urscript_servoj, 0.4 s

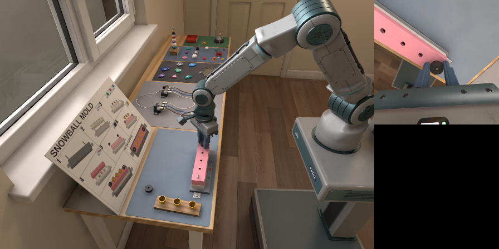R joints -23 36 -25 107 22 42 130, 551 29 72, 0 0 -100, 57 -82 0, 26. Torso joints 474. Base. Camera 556 713 740, 6 -76 -64, -100 -6 -3
servoj([-0.3987, 0.6213, -0.4434, 1.8706, 0.3850, 0.7348, 2.2772])
rq_move(194)
set_torso([0.474])
set_base([0.000, 0.000, 0.0000])

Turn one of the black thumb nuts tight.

servoj([-0.5322, 0.6726, -0.6254, 1.8689, 0.5420, 0.7792, 2.8688])
rq_move(225)
set_base([0.000, 0.000, 0.0001])
